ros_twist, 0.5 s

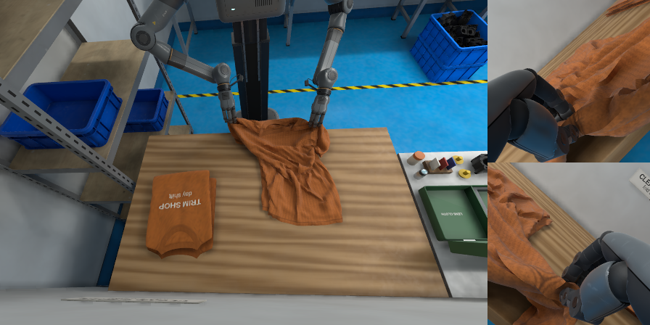R 401 -137 112, 30 2 -95, 95 5 30, 0, tips 17 45 120, 25 59 125, 6 59 125, -13 52 121. L 444 253 66, 29 -12 -95, -89 33 -32, 0, tips 18 -46 120, 25 -60 125, 6 -59 125, -13 -53 122. Base. Camera 1117 -70 957, -48 -3 -87, 8 99 -8

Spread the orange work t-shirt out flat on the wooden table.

right_twist: {linear: {x: 0.065, y: -0.011, z: 0.074}, angular: {x: 0.00, y: -0.02, z: -0.05}}
right_gripper: {position: 0.000}
right_thumb: {thumb_x: 0.000, thumb_y: 0.000, thumb_z: 0.000}
right_index: {index_x: 0.000, index_y: 0.000, index_z: 0.000}
right_middle: {middle_x: 0.000, middle_y: 0.000, middle_z: 0.000}
right_ring: {ring_x: 0.000, ring_y: 0.000, ring_z: 0.000}
left_twist: {linear: {x: 0.046, y: 0.022, z: 0.104}, angular: {x: -0.02, y: -0.03, z: 0.16}}
left_gripper: {position: 0.000}
left_thumb: {thumb_x: 0.000, thumb_y: 0.000, thumb_z: 0.000}
left_index: {index_x: 0.000, index_y: 0.000, index_z: 0.000}
left_middle: {middle_x: 0.000, middle_y: 0.000, middle_z: 0.000}
left_ring: {ring_x: 0.000, ring_y: 0.000, ring_z: 0.000}
cmd_vel: {linear: {x: 0.000, y: 0.000}, angular: {z: 0.000}}
